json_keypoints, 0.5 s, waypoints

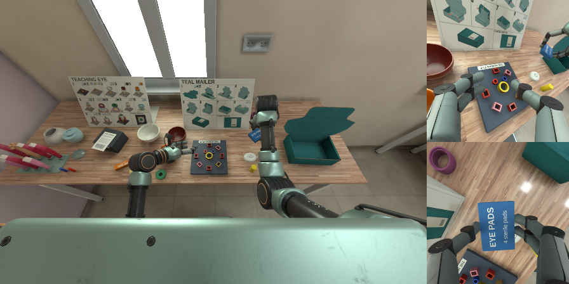R 562 -237 132, 13 -17 -98, -83 -56 -2, 54, tips 0 -37 145, 12 34 147, -12 34 147. L 469 114 156, 61 -54 -57, -42 -84 34, 44, tips 0 31 145, 12 -30 146, -12 -29 147. Base. Head 0 57. Camera 122 0 738, 54 0 -84, 0 -100 0
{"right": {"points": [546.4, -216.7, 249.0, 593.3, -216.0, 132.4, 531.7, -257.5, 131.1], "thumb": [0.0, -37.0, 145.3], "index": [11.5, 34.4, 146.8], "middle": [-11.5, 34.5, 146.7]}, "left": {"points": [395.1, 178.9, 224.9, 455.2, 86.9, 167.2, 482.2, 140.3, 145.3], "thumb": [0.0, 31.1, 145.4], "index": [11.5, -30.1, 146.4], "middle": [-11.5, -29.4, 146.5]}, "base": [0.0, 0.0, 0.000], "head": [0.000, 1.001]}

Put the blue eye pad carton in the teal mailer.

{"right": {"points": [456.0, -376.0, 284.4, 500.6, -364.4, 169.7, 470.7, -415.7, 168.3], "thumb": [0.0, -32.0, 145.1], "index": [11.5, 31.3, 146.0], "middle": [-11.5, 31.3, 145.9]}, "left": {"points": [395.2, 178.3, 225.0, 455.4, 86.3, 167.3, 482.2, 139.7, 145.4], "thumb": [0.0, 30.6, 144.9], "index": [11.5, -30.4, 146.5], "middle": [-11.5, -29.8, 146.6]}, "base": [0.1, 0.1, 0.000]}
